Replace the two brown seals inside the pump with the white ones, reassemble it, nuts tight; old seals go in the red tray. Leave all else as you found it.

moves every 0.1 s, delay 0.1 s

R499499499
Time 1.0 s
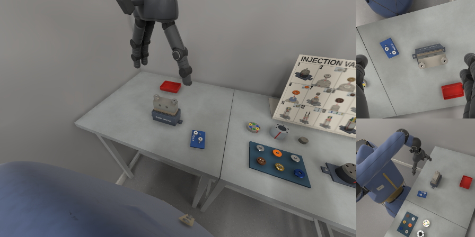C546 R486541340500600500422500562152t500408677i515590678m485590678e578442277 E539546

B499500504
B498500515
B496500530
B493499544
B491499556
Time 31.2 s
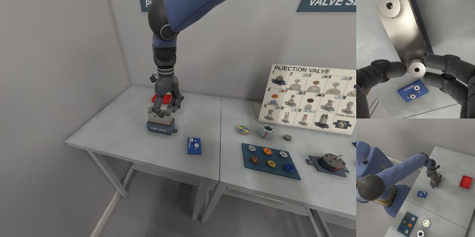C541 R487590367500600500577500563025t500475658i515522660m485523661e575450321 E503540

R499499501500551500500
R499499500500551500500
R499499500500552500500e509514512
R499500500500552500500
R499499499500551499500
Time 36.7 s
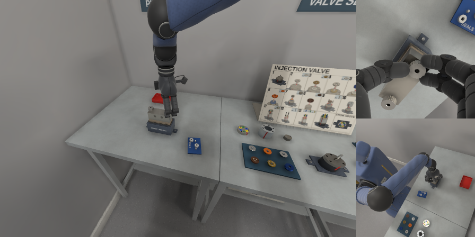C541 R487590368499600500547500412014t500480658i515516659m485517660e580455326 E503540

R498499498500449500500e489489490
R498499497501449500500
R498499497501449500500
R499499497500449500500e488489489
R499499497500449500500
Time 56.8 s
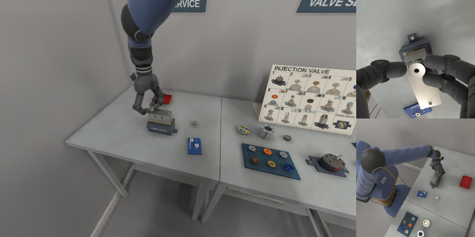C541 R466591373500600500567500574025t500475658i515522659m485523660e543442313 E503540

R498499500500552500500t500501500
R499499500500552500500
R499500499500553500500e514515519
R499500500500553500500
R499499500500553500500e512515517
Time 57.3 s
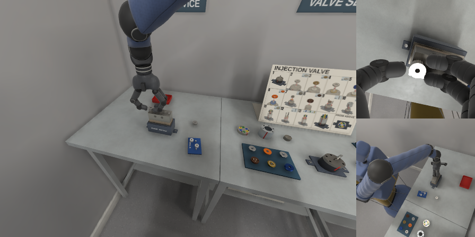C541 R465591373500600500597500476027t500475658i515524660m485524660e554450324 E503540

R500499500499553500500
R500499500500553500500
R500500500500552500500e510517516
R499499499500551500500
R499498499500551500500
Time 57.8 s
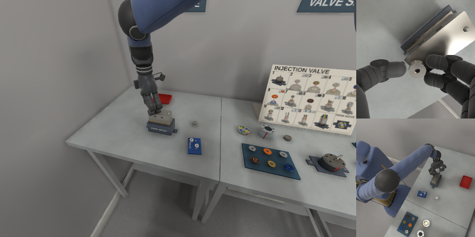C541 R466591374499600500535500406027t500475658i515524660m485524660e561458332 E503540

R500499499500551500500e508516515
R500500499500550500500
R500500498499550500500
R500499498499551500500e506517513
R500499499500550499500
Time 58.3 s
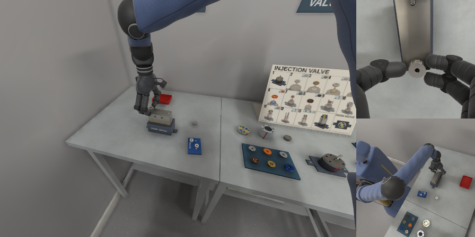C541 R466591373499600500445499417027t500475658i515524660m485524660e567467339 E503540

R499499498500547499500
R499500497500545500500e503509506
R499499498500544500500e502504503
R499498498500546500500
R499499498500549500500e505515511
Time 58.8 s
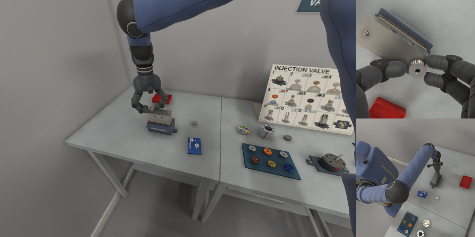C541 R466591373500600500401500487027t500475658i515524660m485524660e568472343 E503540

R500501499500551500500
R498499498500551500500e503515510
R498499498500550500500
R498499498500550500500e502514509
R499500498500543500500
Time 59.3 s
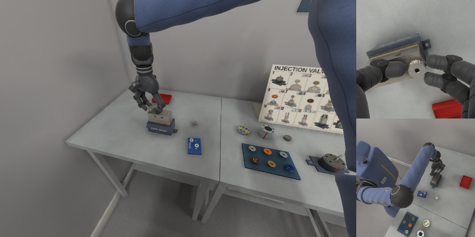C541 R466591373500600500431500572027t500475658i515524660m485524660e571480348 E503540

R499499499500524500500
hold
hold
R498499498500497500500t500502500i500498500m500498500e497495497
R498499498500495500500t500505500i500495500m500495500e495489493
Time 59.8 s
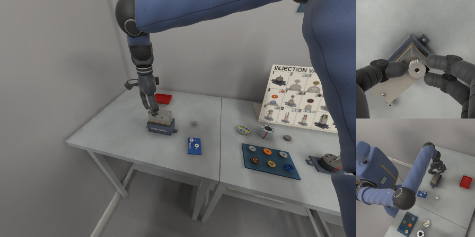C541 R466591373500600500456500590027t500475658i515524660m485524660e571481349 E503540

R499499499500492499500e494484490
R500499500500486500500t500504500i500495500m500495500
R500499499500476500500t500498500i500499500m500499500e498490494
R500499500500467500500t500507496i500494497m500494497e500496498
R499498500500459500500t500515490i500487493m500487493
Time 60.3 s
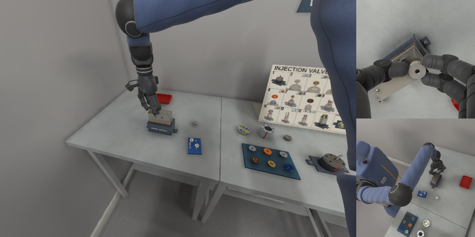C541 R466591372500600500431500573018t500478658i515519660m485519660e569474344 E503540

R500499500500454500500t500522486i500482490m500482490
R499498500501451500500t500520488i500485492
R499498500501449500500i500485493m500483492e495487490
R499498501500449500500t500517491i500488495m500485493
R498498501500449500500t500515492i500489496m500486494e492485489
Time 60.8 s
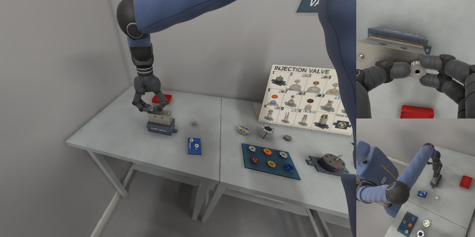C541 R467591373500600500400500503011t500482656i515515657m485517658e568470341 E503540

R498498501500449500500t500513493i500491496m500488495
R497498500500449499500t500511494i500493497m500490496
R497499500500449499500t500509496i500495498m500492497e489486488
R497499500500449500500t500507496i500496498m500493497
R497498499501449500500t500506497i500497499m500494498e489485487
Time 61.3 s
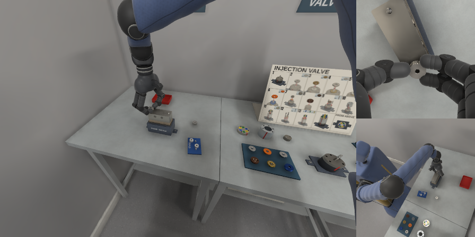C541 R466591373500600500446500416012t500481657i515516659m485517659e562460334 E503540

R497499499501449500500t500506497
R497499499500449500500e486485486
R497499499500449500500i500497499m500495497
R497499498501449500500
R497499498501449500500e485487485
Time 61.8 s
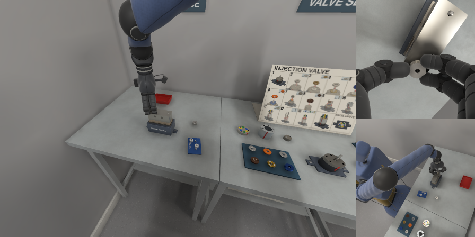C541 R466591374499600499536500407013t500481658i515516659m485517659e556452326 E503540

R497499498500448499500m500494497
R497499498500447499500t500507497i500496498m500493497
R498499497500446500500i500495498e484488484
R499499497500446501500
R499499497501447500500
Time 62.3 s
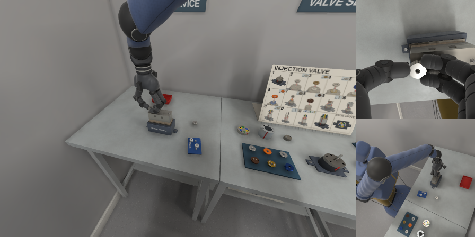C541 R465591373500600499598500478013t500481658i515516659m485518659e547445317 E503540

R499499497501447500500e480488483
R499499497500446500500
R499499498500446500500
R500499498500447500500e480492483
R500499498500447500500
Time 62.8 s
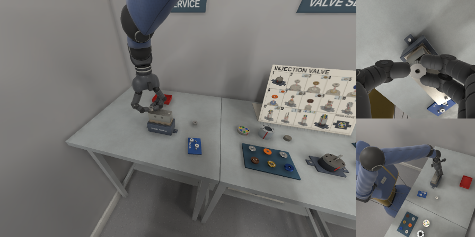C541 R466591373500600500572500569013t500481658i515516659m485518659e537439307 E503540

R500499498500447500500
R500499499500447500500t500506497i500496498
R500499499500447500500m500493497e476496483
R500499499501460500500
R499499499501481500500
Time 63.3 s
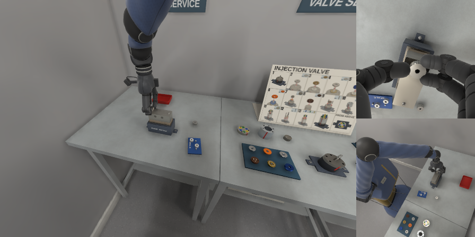C541 R466591372500600500493500600013t500481658i515516659m485518659e527436299 E503540

hold
Rt500506497i500497499m500494497
Rm500493497
R499499500500501500500t500503499i500498500m500497499
R499499500500502500500t500499500i500500499m500500501e507503510
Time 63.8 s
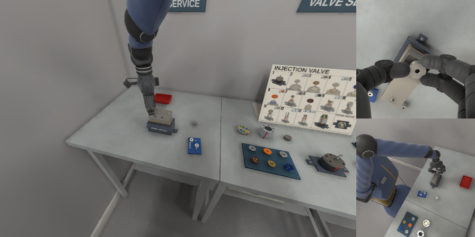C541 R466591373500600500476500597013t500481658i515516659m485518660e525435297 E503540

R499499499500509500500t500498500i500502500m500502500e518506518
R499500499500517500500t500497500i500503500m500503500e529510527
R499500499499529500500t500497499i500504500m500504499e530512529
R499499499499543500500t500496500i500506500m500505500
R498499499500551499500
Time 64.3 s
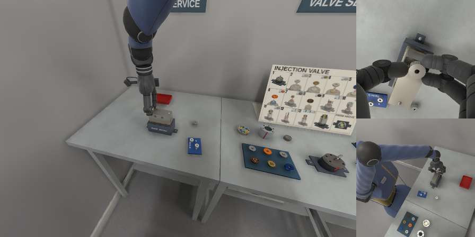C541 R466591373500600499510501600021t500477658i515519659m485521660e539439308 E503540

R497499499500552499500i500504501
R497499499500552500500
R498499500500552500500
R499499500500552500500e514513518
R499499500500552500500
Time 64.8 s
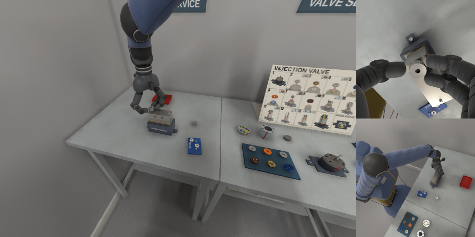C541 R465591373500600499587500549027t500474658i515524660m485524660e549446318 E503540

R499500499500553499500
R499500500500553499500e513516518
R499500500500553500500
R499499500500552500500
R500499500500552500500e511515516
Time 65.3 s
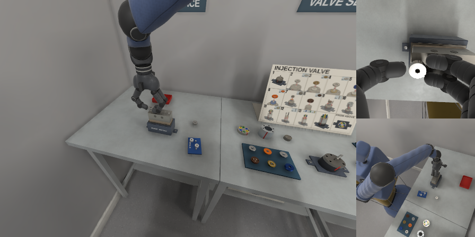C541 R465591373499600499589500455027t500474658i515524660m485525660e557454327 E503540

R500499500500552500500
R499499499500552499500
R500499499500552499500e509517516
R500499499500552500500
R500499499500551500500e509516514
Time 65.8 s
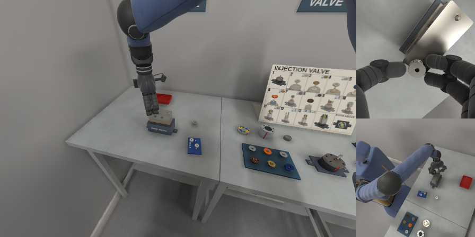C541 R466591373500600500524500403027t500474658i515524660m485525660e562460333 E503540

R500500499500550500500
R499499499500550500500e506515512
R500500498500550500500
R500499498500550499500
R499499498500549500500e502510508
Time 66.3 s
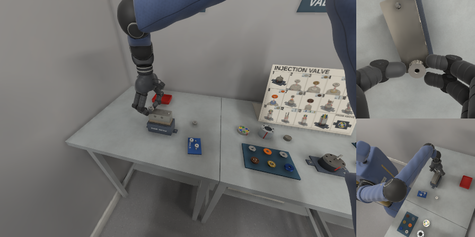C541 R466591373499600500429500429027t500474658i515524660m485525660e568470341 E503540

R499499499500546500500e501505504
R499499498500543500500
R499500498500545500500e504514509
R499500498500548500500
R499499498500549500500e504515510
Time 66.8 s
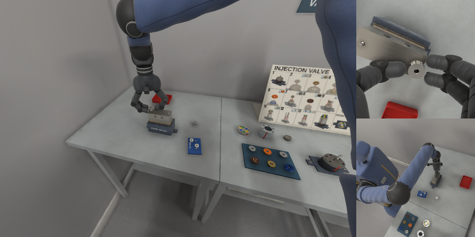C541 R466591373500600501400500508027t500474658i515524660m485525660e569475345 E503540

R499499498500550500500
R498499498500550500500e503514509
R498500498500550500500
R498499498500549500500e502514509
R499499499500535500500
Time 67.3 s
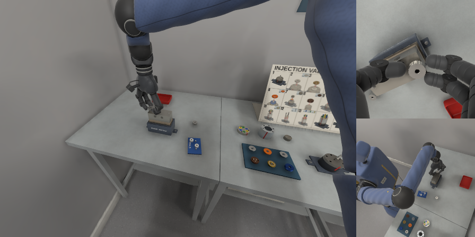C541 R466591372500600500446500584027t500474658i515524660m485525660e571482349 E503540

R498499499500516500500
hold
hold
R499499499500497500500t500503500i500498500m500498500e499495497
R500499499500495500500t500506500i500495500m500495500e498489493
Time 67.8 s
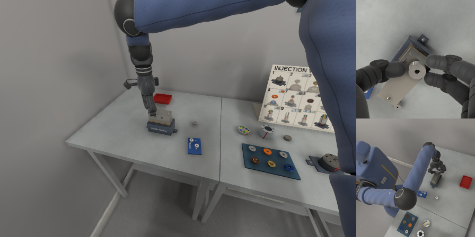C541 R466591372500600500467500594027t500474658i515524660m485525660e571483350 E503540

R500499499500491500500e496484490
R499499499500486500500i500495500m500495500
R499498499500477500500t500498500i500500499m500500499e498491494
R500499500500467500500t500507496i500494497m500494497
R500499500500457500500t500516490i500487493m500487493e497489493
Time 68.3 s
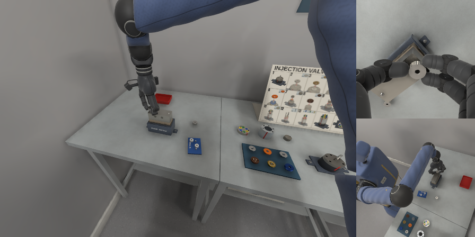C541 R466591372500600500446500584018t500479659i515519660m485520660e569476346 E503540

R499499500500452500500t500522486i500481490m500481490
R499498500500452500500t500519488i500485492m500484492e495487491
R499498500500454500500t500519489i500485493m500483492e498493495
R499498500500455500500t500517491i500488495m500486494
R499498501500453500500t500515492i500490496m500487495
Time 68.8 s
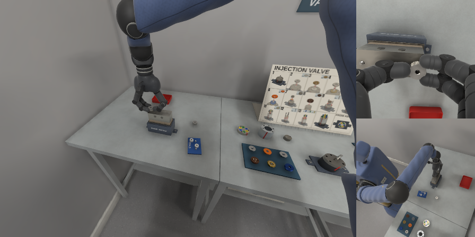C541 R467591373500600500400500509011t500482657i515514658m485517658e568470341 E503540

R498498500501450500500t500513494i500492497m500490496
R498498500501450500500t500510495i500493497m500491496e491486489
R497499500500449499500t500508496i500495498m500493497
R497499500500449499500t500506497i500497499m500495498e488485488
R497499500500449500500t500505497i500498499
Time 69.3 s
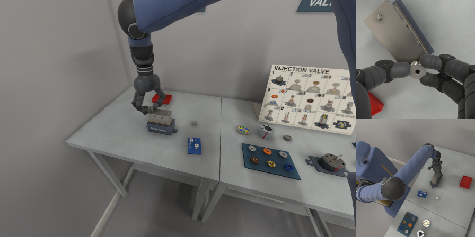C541 R466591373500600500432500426013t500481658i515515659m485517659e563462336 E503540

R497499500500448500500m500496498e490486488
R497499499500448500500t500505498i500498499
R497499499501449500500t500506498i500497499e487485486
R497499499501449500500t500507497m500495498
R497499498501449500500i500496498m500494497
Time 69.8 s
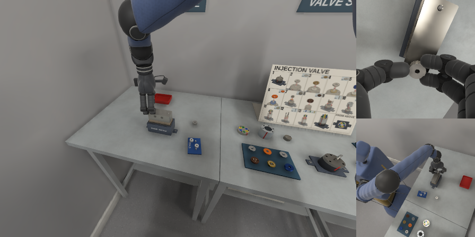C541 R466591374500600500520500402013t500481658i515516659m485518659e557454328 E503540

R497499498500449500500e485487486
R498499498500449500500
R498499497501448500500
R498499497501447500500e483488484
R498499497500446499500t500507496i500495498
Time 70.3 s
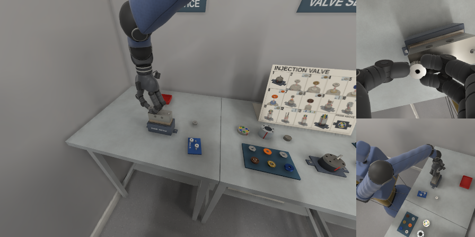C541 R465591373500600500591500459013t500481658i515516659m485517659e550447319 E503540

R499499497500446499500
R499499497500446500500e482489484
R500499497500447500500m500493497
R500499497500447500500
R500499498500446500500e481491483
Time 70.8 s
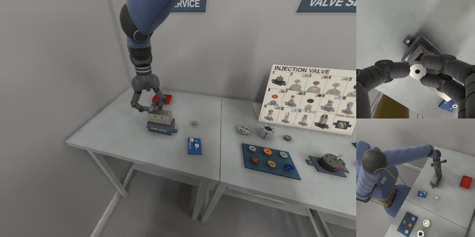C541 R466591373501600500584500554013t500481658i515516659m485518659e540440310 E503540

R500499498500446500500
R500498498500447500500
R500499499500447500500e479494484
R500499499500446500500
R500498499500456500500
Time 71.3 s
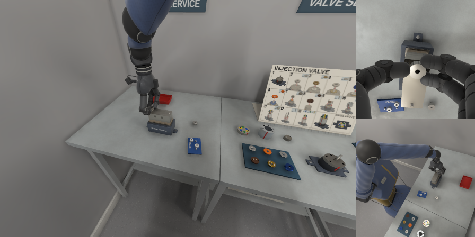C541 R466591372501600500501500600013t500481658i515516659m485518659e528436300 E503540

R500499500500477500500
hold
hold
R499499499500502500500t500506498i500497499m500495498
R499499499500505500500t500502499i500499500m500498499e510503509
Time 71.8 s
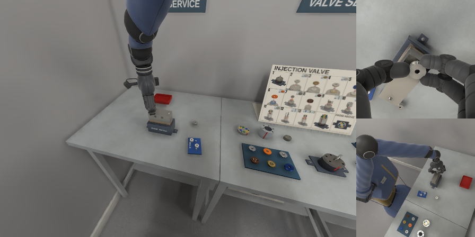C541 R466591373501600500471500596013t500481658i515516659m485517659e526436298 E503540

R499499499500512500500t500499500i500501500m500501500e524507520
R499499499500521500500t500498500i500502500m500502500e532511528
R499499500500535500500t500497500i500503500m500503500
R498499499500547500500t500496500i500504500m500504500
R497499498500552500500t500496500i500506500m500504500
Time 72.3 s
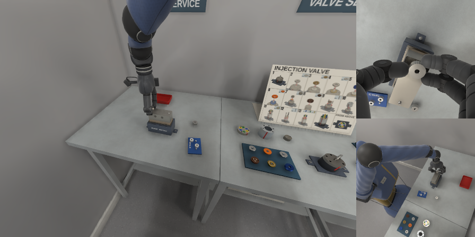C541 R466591373500600500503500600018t500478658i515518659m485520660e537439307 E503540

R498499499500554500500
R499500500500554500500
R499499500500553500500e514513519
R498499500500553500500
R498499500500553500500
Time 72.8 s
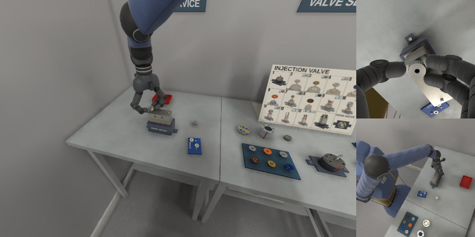C541 R466591373500600500584500553026t500474658i515524660m485524660e548445317 E503540

R499500500500553500500e513516519
R499500500500553500500
R499499499500552500500
R499499500500552500500e511516517
R500499500500552499500
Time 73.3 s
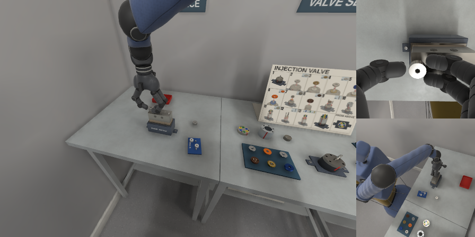C541 R466591373499600500587501451027t500474658i515524660m485524660e558454328 E503540

R499499499500551499500
R499499499500551500500e510517516
R500499500500551500500
R501499499500551500500e509516514
R500499499500551500500
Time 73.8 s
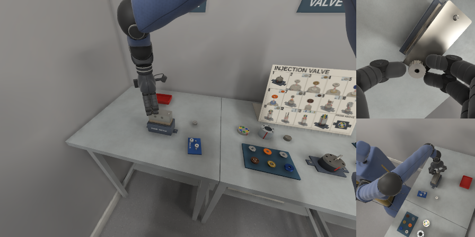C541 R466591374500600500521500402027t500474658i515524660m485524660e563461334 E503540

R500499499500550500500e508516513
R500500499500550500500
R499499498500548500500e506515511
R499499498500546500500
R499499498499545500500e502508505
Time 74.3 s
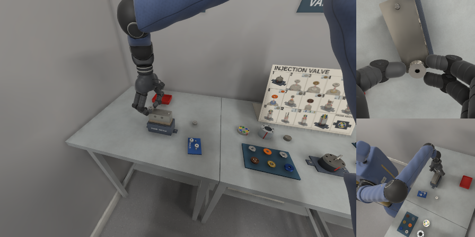C541 R466591373499600501428500430027t500474658i515524660m485524660e568470342 E503540

R499499498499546500500
R499499498500549500500e503510508
R500500498500550500500
R499499498500549500500
R499500498500549500500e502515509
